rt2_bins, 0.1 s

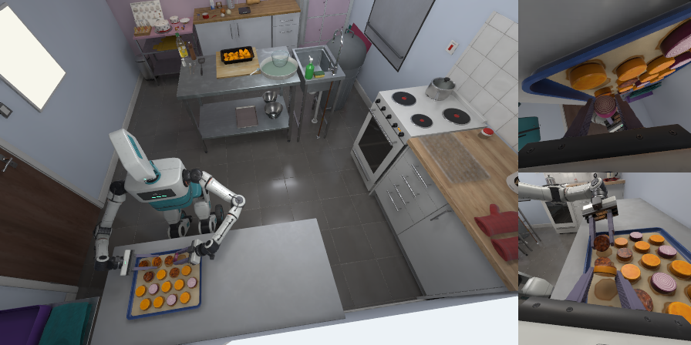R 490 -44 849, -1 84 -54, 97 -11 -19, 51. L 488 84 848, 1 -90 -45, 97 -10 21, 51. Base. Camera 832 592 2138, -55 3 -83, 14 99 -5

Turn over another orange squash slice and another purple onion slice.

0 128 127 123 128 123 130 159 128 129 122 128 133 130 159 128 128 128
